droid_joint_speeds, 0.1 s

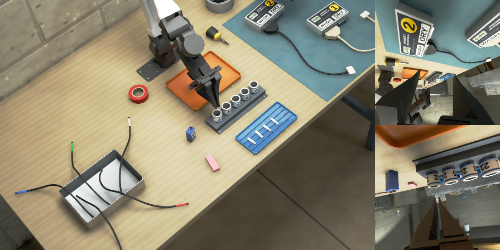R joints -11 -29 151 3 85 -3, 366 -349 88, 83 -8 -55, 9 100 0, 6. L joints 57 -24 127 40 90 -17, 220 73 129, 32 -51 -80, 93 31 17, 75. Camera 1232 -1024 1538, -49 32 -81, 66 75 -10

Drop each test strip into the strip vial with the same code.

[0.00, -0.02, 0.07, -0.10, 0.00, 0.00, 0.95, 0.00, 0.00, 0.00, 0.00, 0.00, 0.00, 0.00]
